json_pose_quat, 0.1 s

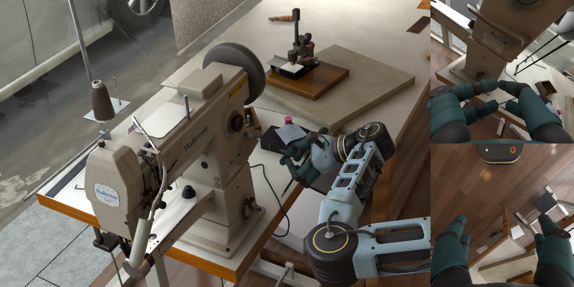R 513 21 1001, 0 0 -100, 0 100 0, 112, tips 19 -66 131, 19 66 131, -19 66 131, -19 -66 131. L 507 464 951, 54 73 -42, 83 -36 43, 0, tips 1 0 132, 19 -13 106, -19 -13 105, -19 13 105. Camera -499 794 1782, 80 -14 -58, -24 -97 -10
{"right": {"position": [0.513, 0.021, 1.001], "rotation": [0.001, 0.000, -1.000, 0.001], "gripper": 0.112, "thumb": [0.019, -0.066, 0.131], "index": [0.019, 0.066, 0.131], "middle": [-0.019, 0.066, 0.131], "ring": [-0.019, -0.066, 0.131]}, "left": {"position": [0.507, 0.464, 0.951], "rotation": [0.118, -0.638, -0.552, -0.524], "gripper": 0.000, "thumb": [0.001, 0.000, 0.132], "index": [0.019, -0.013, 0.106], "middle": [-0.019, -0.013, 0.105], "ring": [-0.019, 0.013, 0.105]}}

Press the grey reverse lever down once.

{"right": {"position": [0.513, 0.020, 1.001], "rotation": [0.001, 0.000, -1.000, 0.000]}, "left": {"position": [0.490, 0.504, 1.001], "rotation": [0.090, -0.616, -0.623, -0.474], "thumb": [0.001, 0.000, 0.133], "middle": [-0.019, -0.013, 0.106], "ring": [-0.019, 0.013, 0.106]}}
